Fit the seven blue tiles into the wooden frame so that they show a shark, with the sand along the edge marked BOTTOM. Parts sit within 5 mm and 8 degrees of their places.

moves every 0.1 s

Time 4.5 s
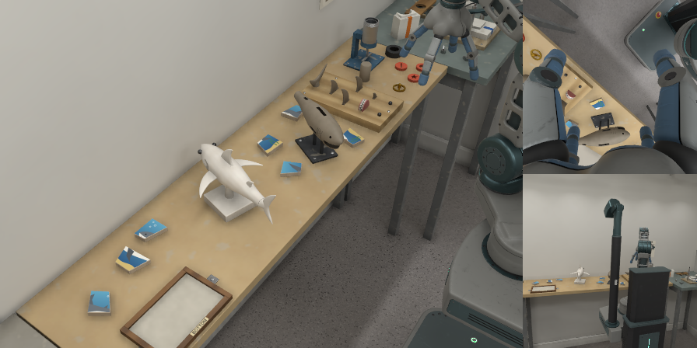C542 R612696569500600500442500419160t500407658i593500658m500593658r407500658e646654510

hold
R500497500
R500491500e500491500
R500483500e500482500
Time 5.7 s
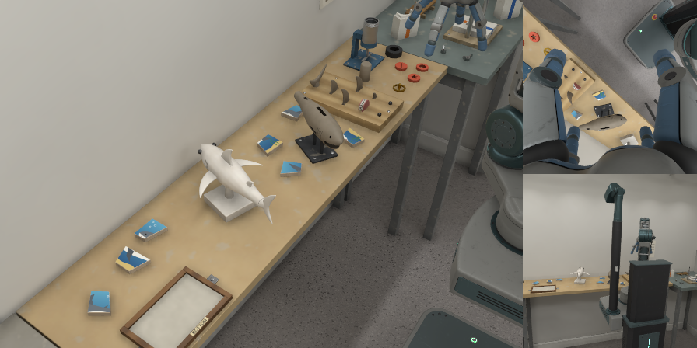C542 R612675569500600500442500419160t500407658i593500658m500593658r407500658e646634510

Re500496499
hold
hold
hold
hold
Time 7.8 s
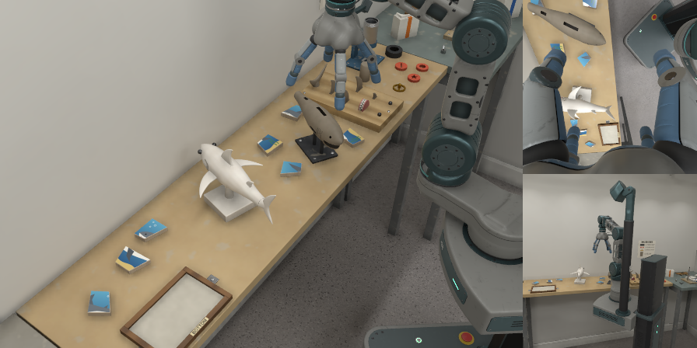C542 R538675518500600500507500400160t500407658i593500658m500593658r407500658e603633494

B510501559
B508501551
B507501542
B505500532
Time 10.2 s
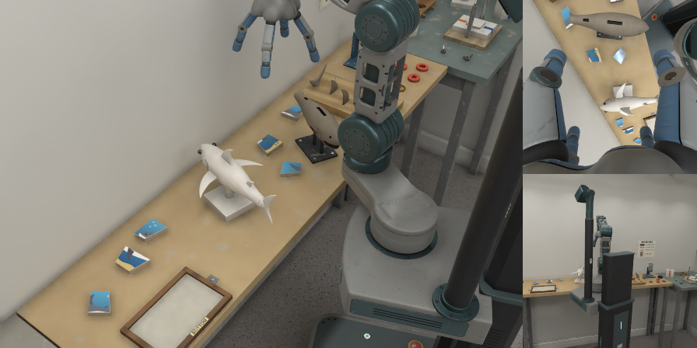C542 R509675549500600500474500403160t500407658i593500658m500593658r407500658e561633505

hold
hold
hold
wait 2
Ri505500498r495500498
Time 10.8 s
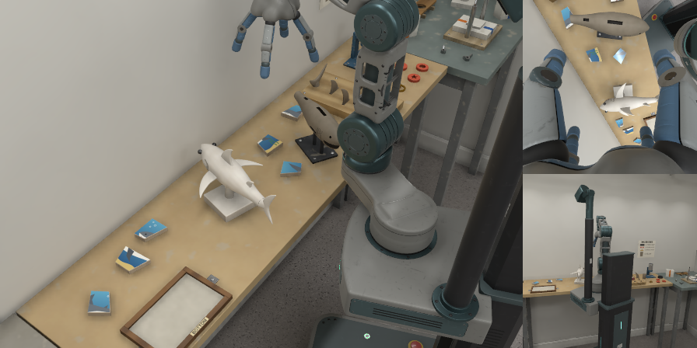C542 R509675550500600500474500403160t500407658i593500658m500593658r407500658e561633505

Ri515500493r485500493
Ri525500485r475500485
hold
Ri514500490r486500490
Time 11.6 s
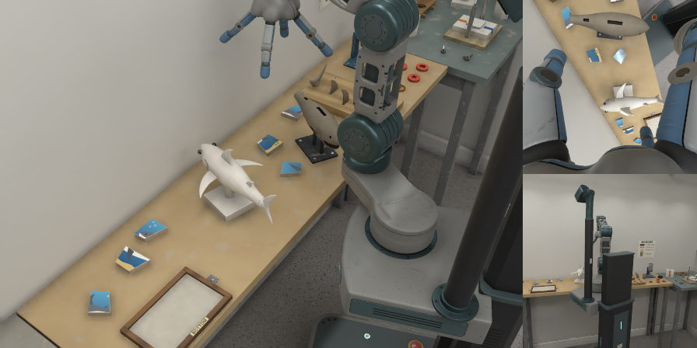C542 R509675550500600500474500403160t500407658i624500639m500593658r376500639e561633505

R498515504500513500500t500512500m500488500
R498525506500520500500t500511500m500489500
R497532508500526500500t500511499m500489499
R496537509500530500500t500511500m500489500
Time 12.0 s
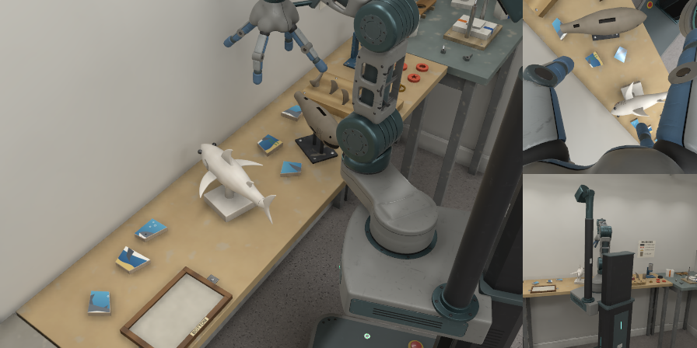C542 R508685552500600500449500414141t500421658i624500638m500580658r376500638e560633505

R495539510500532500500t500511500m500489500
R496539510500533500500t500512500m500488500
R497539511500533500500t500511500m500489500
R496540511501532500500t500512500m500489500
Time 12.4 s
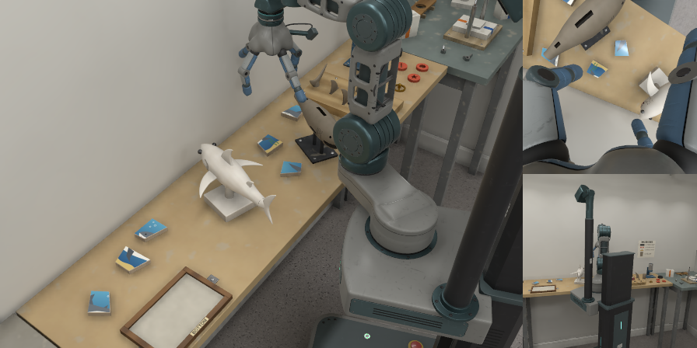C542 R506702556500600499415500448112t500436658i624500638m500566658r376500638e556634506

R495540511501532500500t500512500m500489500
R496540510501532500500t500512500m500489500
R497540511500532501500t500512500m500488500
R497541511500532501500t500505500m500488500
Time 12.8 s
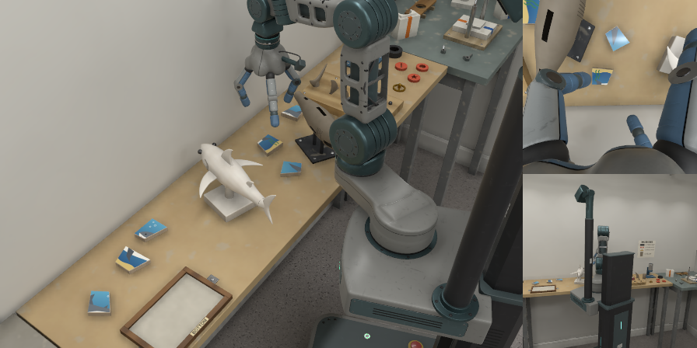C542 R504719561500600499400500492083t500451658i624500638m500553658r376500638e550634510

R497542512501531500500t500505500m500495500
R498543512501528500500m500494500
R499543512501525500500t500505499m500494499
R499538511500520500500t500510497i497500503m500484496r503500503
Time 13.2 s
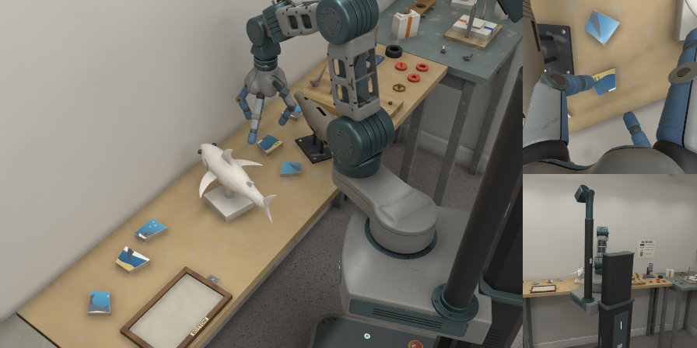C542 R504737566500600500406501534069t500456657i624500638m500545658r376500638e542637517

R499532509500514501500t500501500i500500499m500499500r500500499
R499522506501508501500t500497501
R500514503501504500500i501500499r499500499
R500506501
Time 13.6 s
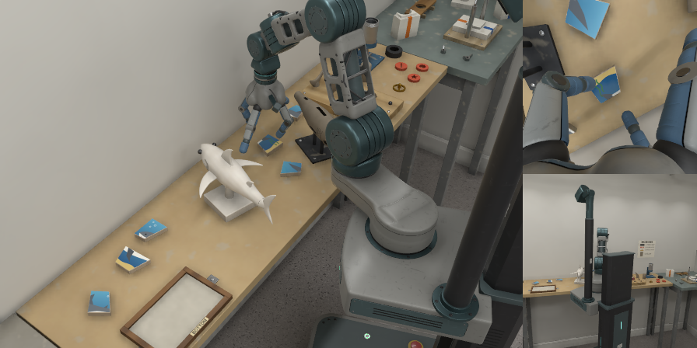C542 R503748569500600500412500548066t500457657i624500638m500542657r376500638e538639523

R500502500
hold
hold
R502506500t500494500m500506500
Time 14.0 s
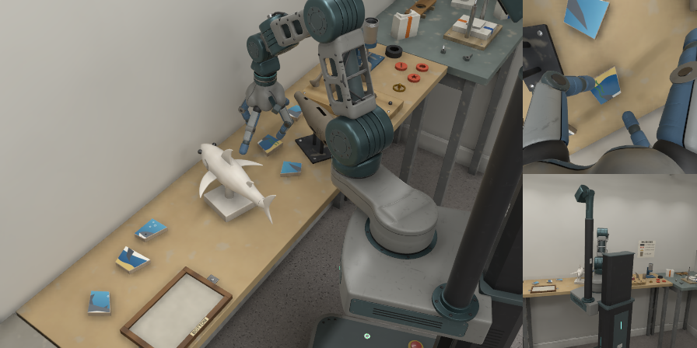C542 R503748569500600500412500548067t500457657i624500638m500543658r376500638e538639523

R505513499
R506517498t500495500
R506516498
R503515499
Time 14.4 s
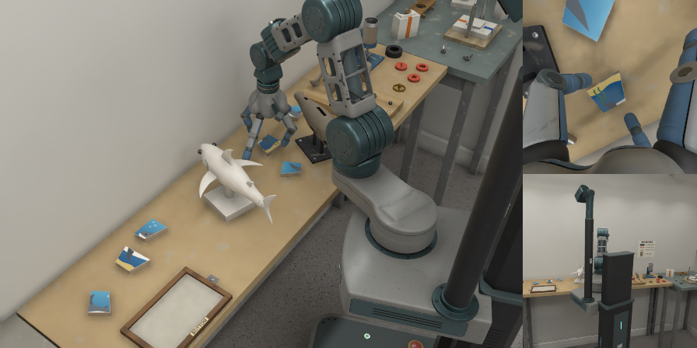C542 R505755568500600500412500548079t500451657i624500638m500549658r376500638e537641526

R501513500
R500507500
R500502499
hold
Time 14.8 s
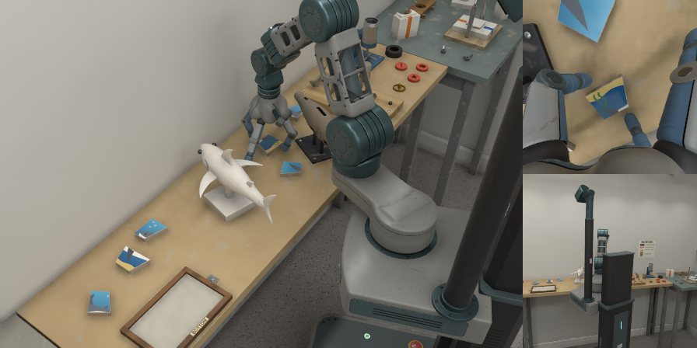C542 R506758568500600500412500548079t500451657i624500638m500549658r376500638e536642527

hold
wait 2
R500501500
R500503500
R500504501
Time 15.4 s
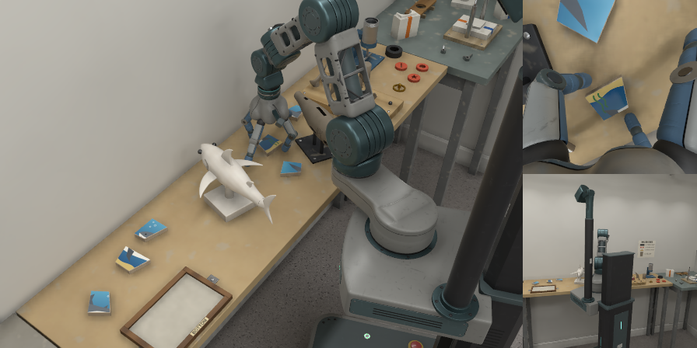C542 R506759568500600500412500548079t500451657i624500638m500549658r376500638e535642528

R500504500
R500505500
R500505500
R500500500m500501500
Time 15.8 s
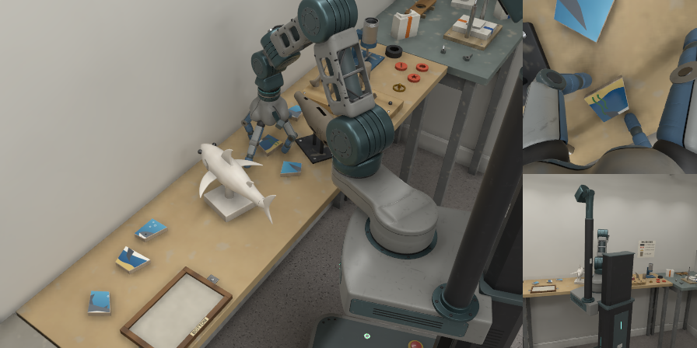C542 R506760568500600500412500548079t500451657i624500638m500549657r376500638e535642528

Rm500501500
hold
hold
hold
hold
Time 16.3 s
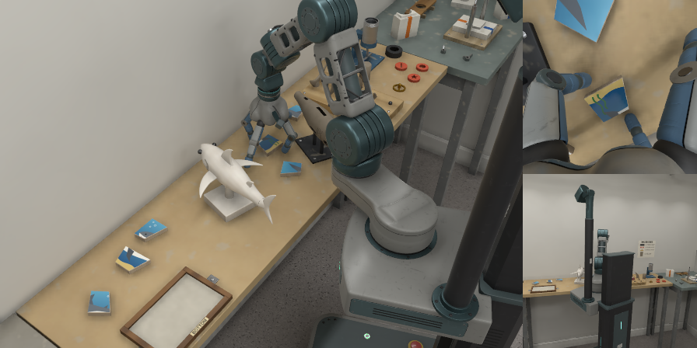C542 R506760568500600500412500548080t500450657i624500638m500549657r376500638e535642528

R500499499t500509500m500491500
R500498499t500512500m500488500
Rt500512500m500488500
Rt500512500m500488500
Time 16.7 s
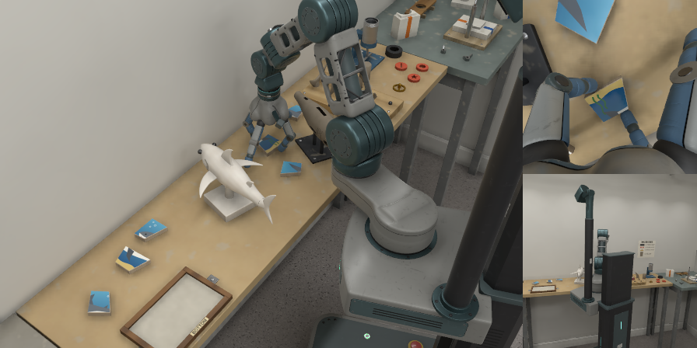C542 R506759568500600500412500548058t500462657i624500638m500539657r376500638e535642528

Rt500502499m500497499
Rt500504498i497500503m500492497r503500503
Rt500508497i493500506m500486495r507500506
Rt500509497m500486495
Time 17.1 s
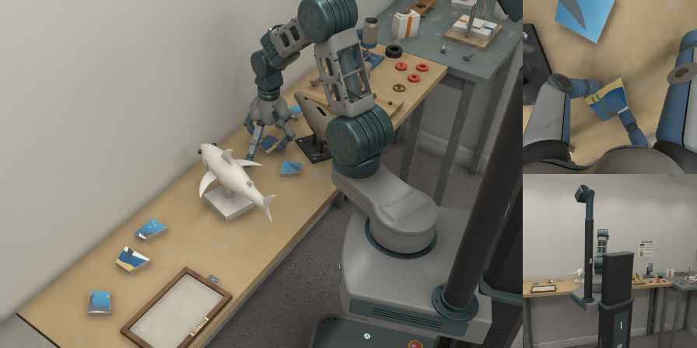C542 R506759568500600500412500548051t500465657i620500642m500535657r380500642e535642528

R500499500t500510497i493500505m500486495r507500505
Ri493500505r507500505
R500496500i493500505r507500505
R500492500i493500505r507500505
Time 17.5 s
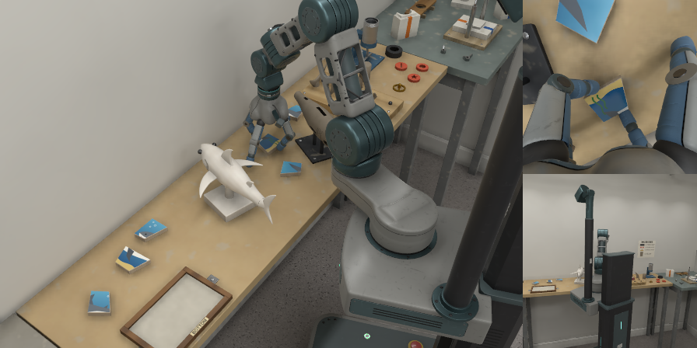C542 R505758568500600500412500548051t500466657i611500648m500535657r389500648e535642528

R499486500i493500505r507500505
R497479498500499500500i493500504r507500504
R494468494500496500500i494500504r506500503
R492458488500493500500
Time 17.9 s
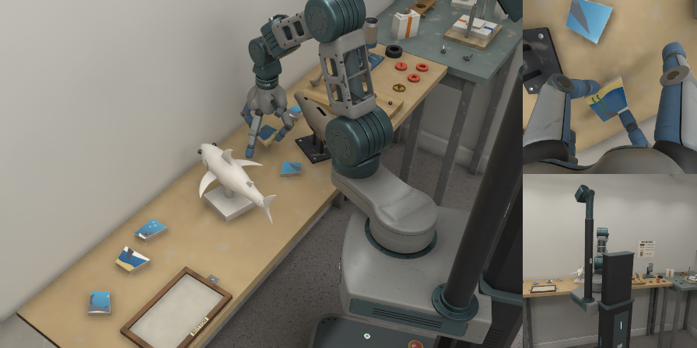C542 R504747567500600500410500544051t500466657i604500653m500535657r397500653e538639522

R493451478500491500500i496500502r505500503
R495448468499490500500i500500499r505500503
R497451458499490500500
R498456452499491499500i498500501r501500500
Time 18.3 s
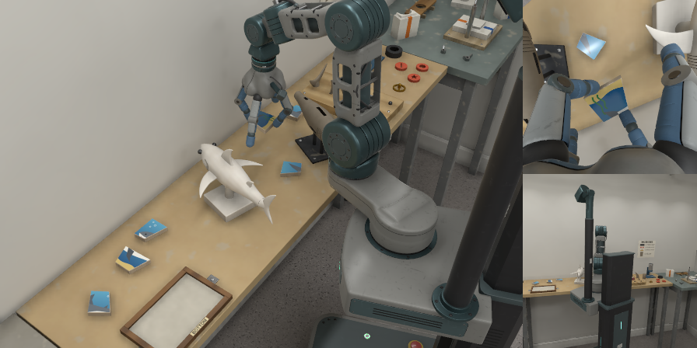C542 R502729555499600500406499533051t500466657i602500653m500535657r401500656e547634506

R497461448500493499500i495500502
R495464446499495499500r501500500
R490468443499498500500
R485472442
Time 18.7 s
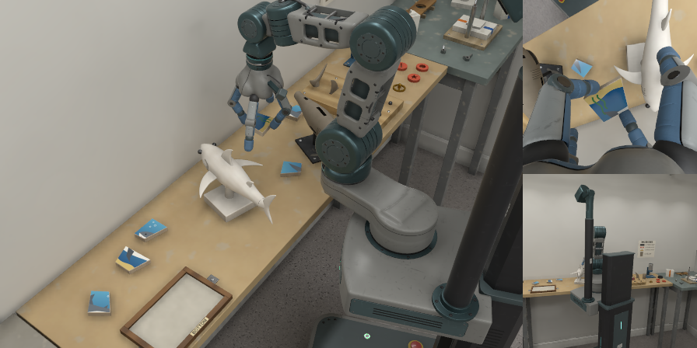C542 R499712529499600501403499526051t500466657i597500656m500535657r402500656e557634490

R481477441499502499500
R479482440499504499500
R478491439499505500500
R478500438499505500500
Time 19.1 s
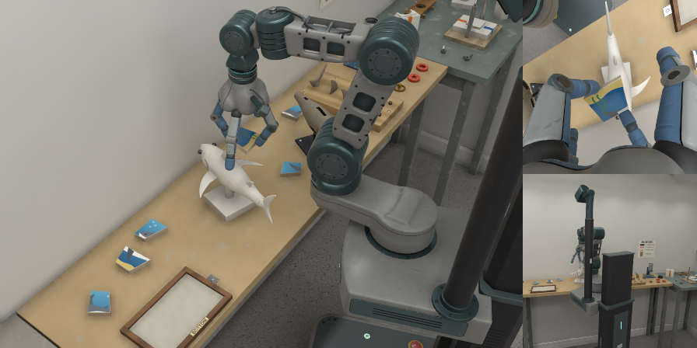C542 R490706504500600501405499531051t500466657i597500656m500535657r402500656e559636482

R479510438499504500500
R481519439499504500500
R483526441499503500500
R484530443499503500500
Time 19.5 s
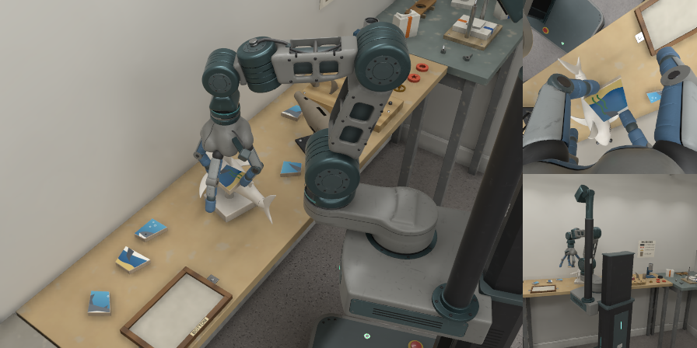C542 R482714479500600501407500536051t500466657i597500656m500535657r402500656e554636476

R484533444
R484536445
R485538446499500500500
R485539448498500499500
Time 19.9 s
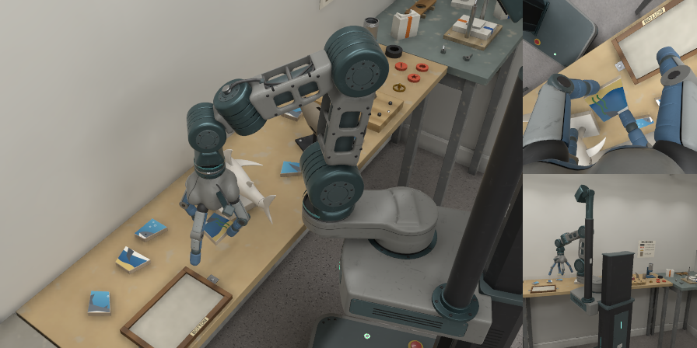C542 R476729457501600500407501537051t500466657i597500656m500535657r402500656e542634469

R486541450498500498500
R486542454497500498500
R489539463
R492534473
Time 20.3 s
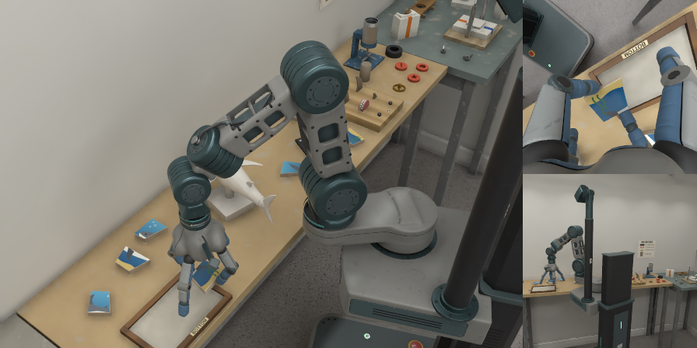C542 R471746440504600498407505537051t500466657i597500656m500535657r402500656e523635459

R496525483499500500500
R498517491
R499508497
hold
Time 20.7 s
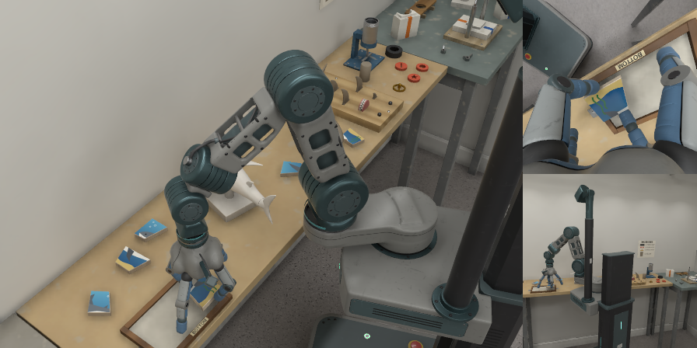C542 R470752436504600497407505537051t500466657i597500656m500535657r402500656e516637455

hold
R500500500
R500501500
R500502501500501499500
R500504501500502498500
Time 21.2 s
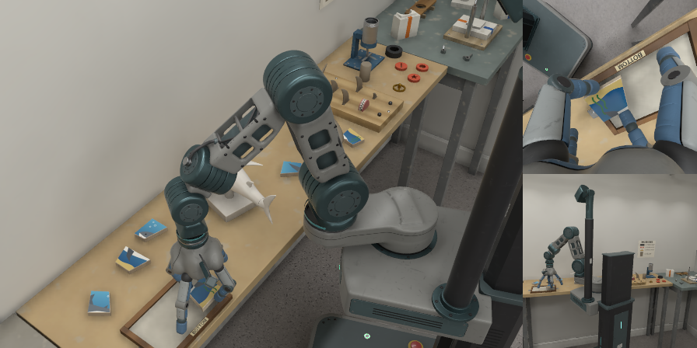C542 R470752436505600497408506538051t500466657i597500656m500535657r402500656e516637455

R499507501
R499509500
R499508500
R499506500
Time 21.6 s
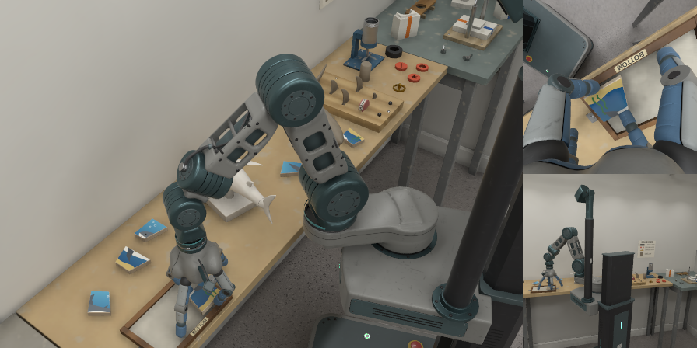C542 R469755436506600497408507539051t500466657i597500656m500535657r402500656e513638454

R501504500
R503502501
hold
hold
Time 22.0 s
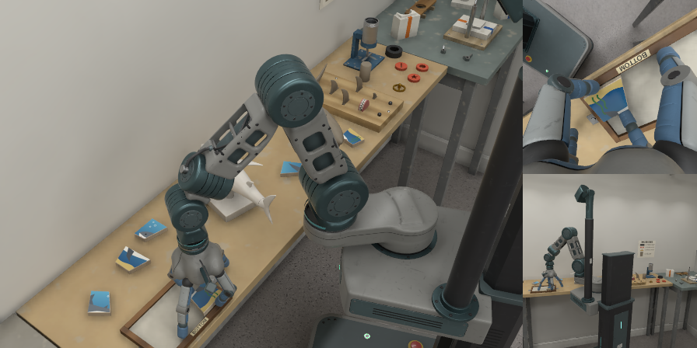C542 R470757436506600497408507539051t500466657i597500656m500535657r402500656e512638454

hold
R500501500t500507498m500489497
Rt500502499m500496499
R500500500t500499500m500501500
R500499500t500497500m500503500
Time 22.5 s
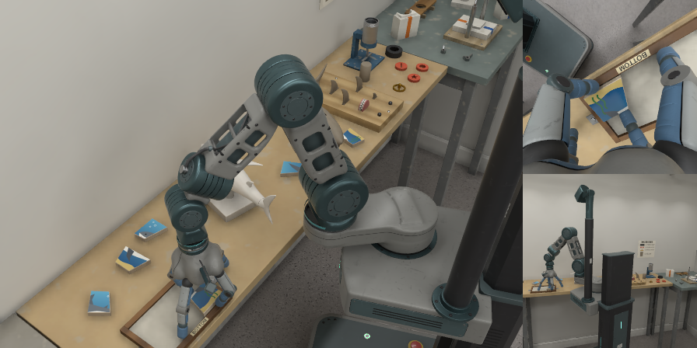C542 R470757436506600497408507539054t500464657i597500656m500537657r402500656e512638454

R500496500t500495500m500505500
R500492500t500488500i512500494m500511500r487500493
R500487500i518500490m500509500r485500491
R501481502i515500491r485500491
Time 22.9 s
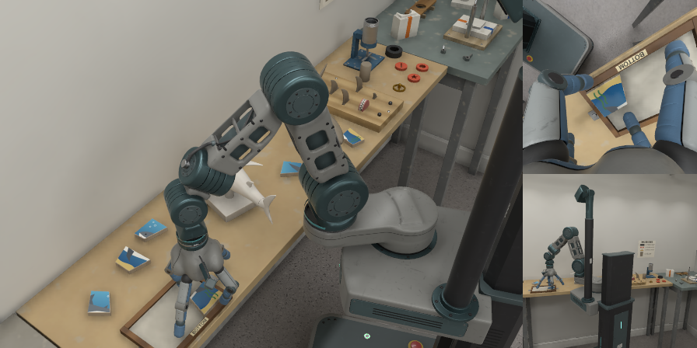C542 R470754436506600497408507539073t500454657i607500651m500545657r393500651e514638455

R502472509500503500500i514500490r486500490
R503464518500507500500i511500491r489500492
R506459529501510501500r491500493
R508459538502513503500i505500496
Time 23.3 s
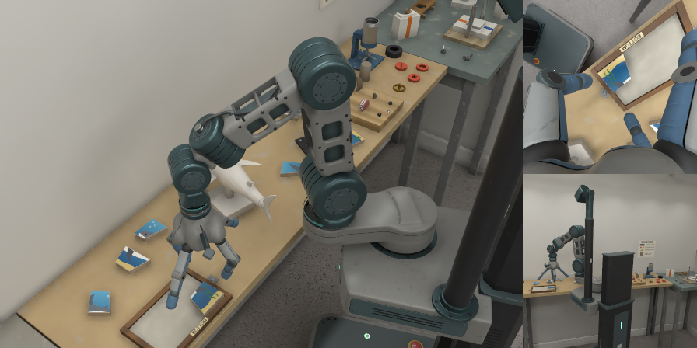C542 R472737445504600497413505549077t500452657i622500640m500547657r378500640e526634461

R510461544503515503500
R511464546503516503500
R511467547502518501500r499500499e533502517
R512468548501518500500
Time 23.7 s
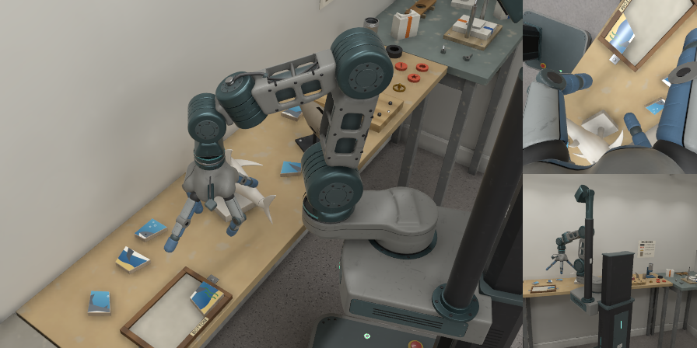C542 R476722464499600500427500568077t500452657i624500638m500547657r376500639e544634468

R513470550500519499500
R514472549500519499500
R515474550501520499500
R515477551501520499500
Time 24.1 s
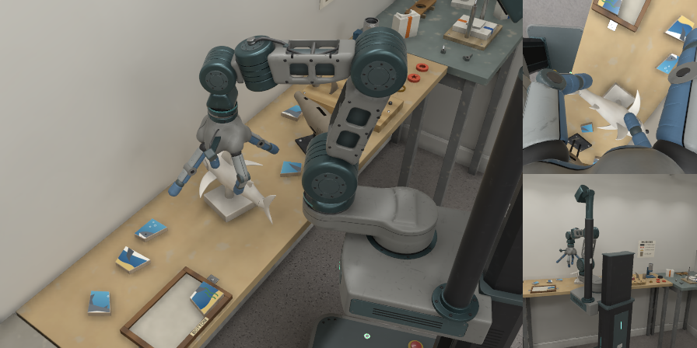C542 R482711485499600500449500586077t500452657i624500638m500547657r376500638e552636471

R517484552500521499500
R519492552500521499500
R521502551501522500500
R522511549501521500500
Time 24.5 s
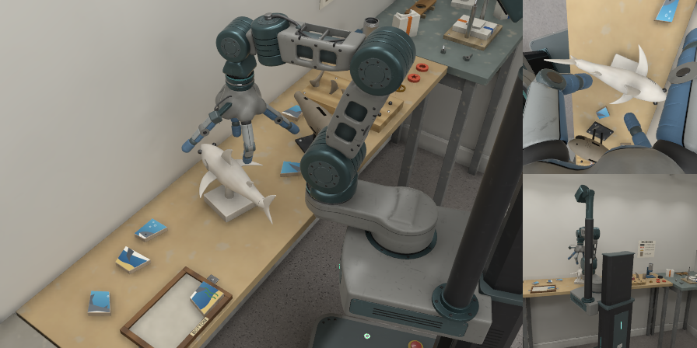C542 R491709507499600500478500597077t500452657i624500638m500547657r376500638e554636473

R524520547501521499500
R526526545501520499500
R527531541501518500500
R528535538501517500500
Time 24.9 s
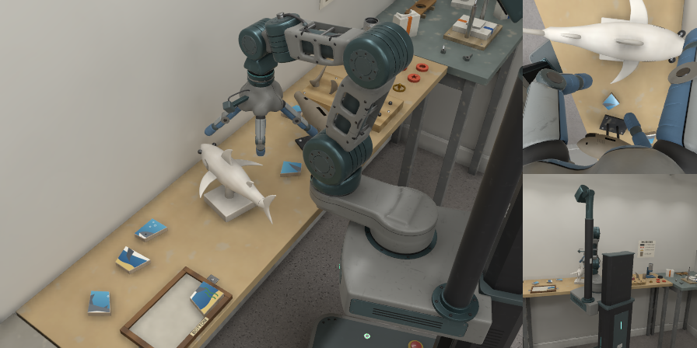C542 R502720525500600500506500600077t500452657i624500638m500548657r376500638e553635477

R528540534500515500500
R528543531500514500500
R528546526501511500500
R526547522501509500500
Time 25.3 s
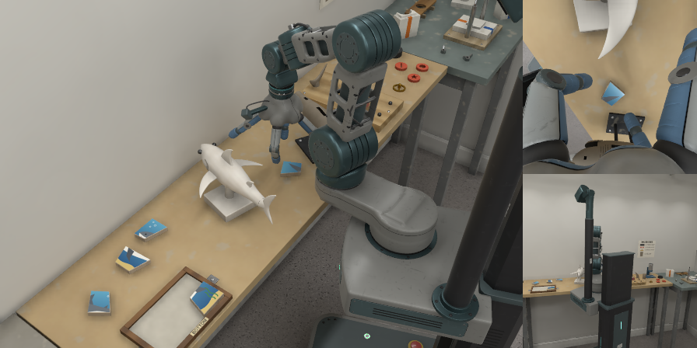C542 R512736536500600499523501597077t500452657i624500638m500548657r376500638e549634487

R522542517501505500500
R517534513501502500500e484500524
R511524507e484501514
R506515502e489501508
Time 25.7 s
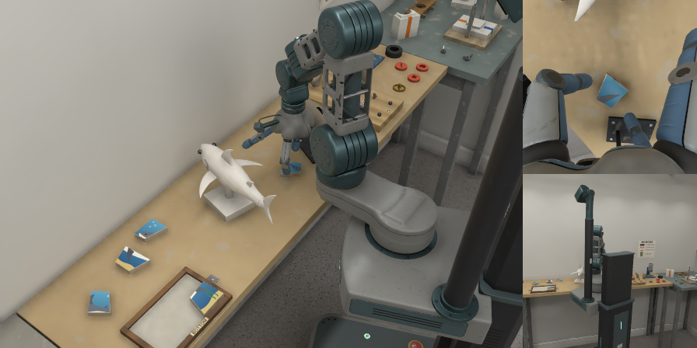C542 R520752542500600499528501596077t500452657i624500638m500548657r376500638e542634498

R503507501
hold
R500500500
hold
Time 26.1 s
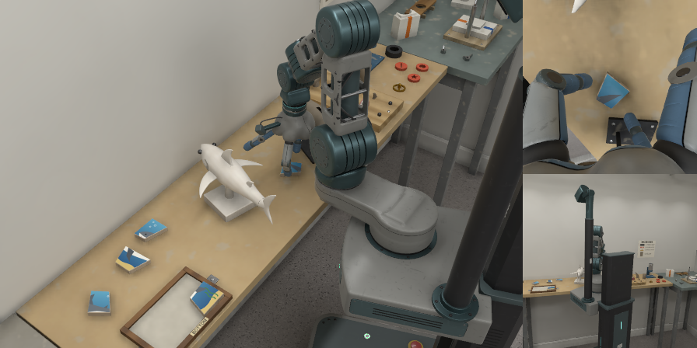C542 R521753542500600500528500596077t500452657i624500638m500548657r376500638e541634499

R500501500t500504500m500495500
R499508500
R499514500500499500500t500504500
R499515500t500504500m500496500e490503512
